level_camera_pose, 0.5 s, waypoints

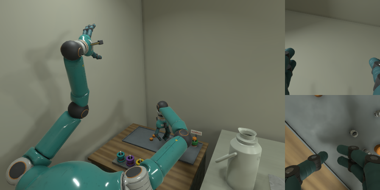R 103 673 1028, -1 100 -1, 92 2 39, 15, tips 0 -17 145, 12 16 146, -12 16 146. L -231 26 890, 13 -8 99, 13 99 6, 126, tips 0 75 145, 12 -74 147, -12 -74 147. Base. Camera 756, -2 33 94, 100 5 0
R526668507499600499592502539015t500500500i500500500m500500500 L442506472513492599513599506126t500500500i500500500m500500500 B500500500

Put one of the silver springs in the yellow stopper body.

R534673518499600500592500539017t500499500i500501500m500501500
